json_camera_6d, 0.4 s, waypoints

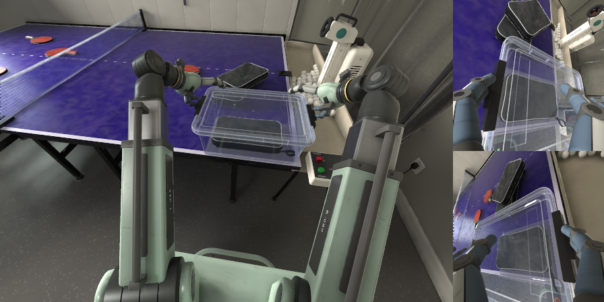R 268 -170 623, -31 -10 95, 82 47 32, 113, tips 0 -62 145, 12 61 147, -12 76 142. L -65 -209 658, 51 -1 86, 82 -28 -49, 112, tips 0 62 146, 12 -61 147, -12 -74 143. Camera 1314, 0 -66 -75
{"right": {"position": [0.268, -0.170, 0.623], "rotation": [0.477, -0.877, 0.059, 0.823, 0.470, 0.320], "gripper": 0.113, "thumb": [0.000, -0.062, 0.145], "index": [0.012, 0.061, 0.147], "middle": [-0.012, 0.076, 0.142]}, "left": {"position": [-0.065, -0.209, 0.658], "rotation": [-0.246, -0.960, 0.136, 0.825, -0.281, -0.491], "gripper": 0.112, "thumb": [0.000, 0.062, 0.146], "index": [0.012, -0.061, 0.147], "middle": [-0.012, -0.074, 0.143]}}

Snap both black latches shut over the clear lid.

{"right": {"position": [0.290, -0.166, 0.622], "rotation": [0.503, -0.861, 0.072, 0.793, 0.493, 0.358], "gripper": 0.083, "thumb": [0.000, -0.061, 0.145], "index": [0.012, 0.061, 0.147], "middle": [-0.012, 0.018, 0.145]}, "left": {"position": [-0.088, -0.210, 0.662], "rotation": [-0.264, -0.951, 0.159, 0.794, -0.308, -0.525], "gripper": 0.084, "thumb": [0.000, 0.062, 0.146], "index": [0.012, -0.061, 0.147], "middle": [-0.012, -0.018, 0.145]}}
